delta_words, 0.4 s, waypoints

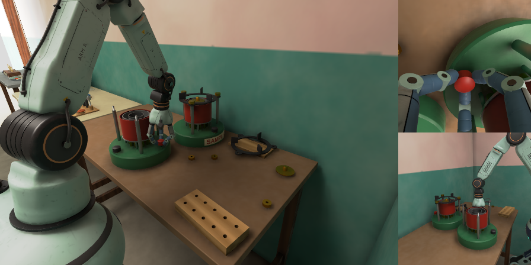R -165 420 811, -11 99 4, -91 -12 39, 21, tips 0 -18 143, 14 11 146, -17 10 146. Base. Camera 506, -1 43 90, 100 2 0

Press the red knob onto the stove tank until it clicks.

R right 1 up 29 cw 3 open 1t500499500i500501499m500501499 B500500500
